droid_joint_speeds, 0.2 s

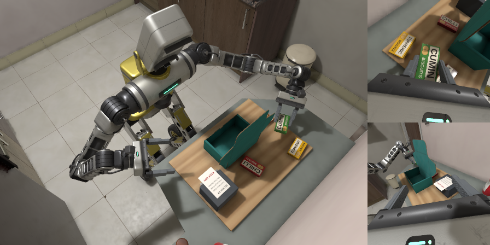R joints -3 48 39 143 109 -67 159, 326 -198 216, 53 82 -21, 85 -52 9, 110. L joints 38 52 -9 94 -88 92 -44, 491 295 88, 30 -64 -71, -90 -43 0, 49. Torso joints 222. Base. Camera 657 -406 1025, -41 35 -84, 68 73 -3

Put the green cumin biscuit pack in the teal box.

[0.00, 0.00, 0.00, 0.00, 0.00, 0.00, 0.00, 0.00, -0.44, 0.20, 0.36, 0.43, 0.15, -0.19, 0.08, 0.58, 0.000, 0.000, 0.000, 0.00]
